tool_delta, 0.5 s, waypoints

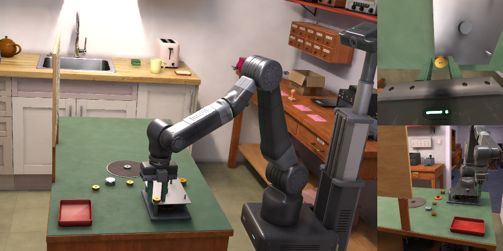R -31 718 1375, 0 100 0, 94 0 33, 33. Base. Camera 798, 3 32 95, 99 -10 0

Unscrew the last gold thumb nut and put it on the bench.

R500501500500500621500 B500500500
